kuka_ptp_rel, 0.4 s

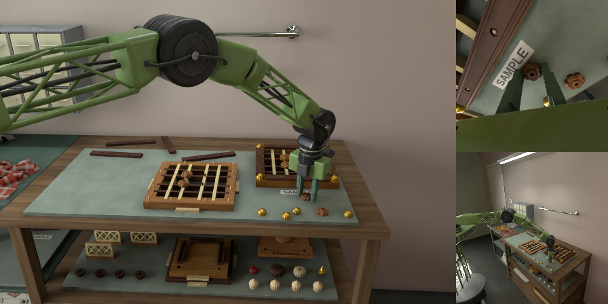R joints 10 78 48 0 54 -15, 1126 -192 13, 0 0 -100, 9 -100 0, 34. Torso joints 816. Base. Camera 274 -727 625, 63 65 -42, 71 -70 -1

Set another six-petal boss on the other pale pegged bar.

PTP_REL {A1 -0.01, A2 -0.61, A3 0.46, A4 -0.03, A5 0.13, A6 0.03}
GRIP(0.0)
